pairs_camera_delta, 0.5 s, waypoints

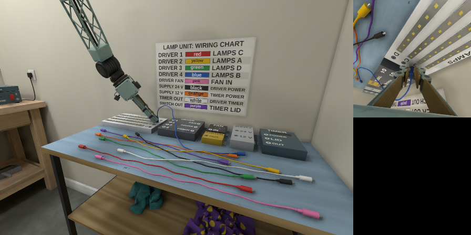R -129 1 893, 60 73 32, -16 -28 95, 18. Camera 1155, 0 -96 -29

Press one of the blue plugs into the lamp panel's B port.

position x=+0 y=-3 z=-2 rotation rx=-0.1 ry=-0.1 rz=+0.5 grip=-18
